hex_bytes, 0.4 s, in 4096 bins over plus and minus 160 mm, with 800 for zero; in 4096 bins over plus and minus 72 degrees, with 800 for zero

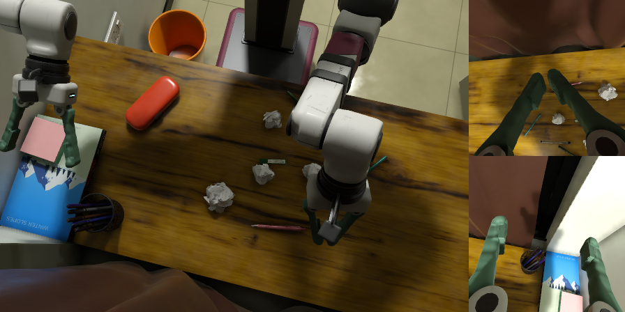R -337 664 151, -21 44 -87, -97 0 24, 100. L 134 701 16, -4 83 -56, -100 0 8, 5. Camera 1087, -2 98 21, 100 2 0

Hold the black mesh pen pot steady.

77B8048408008008000007B9803873800800800EC9
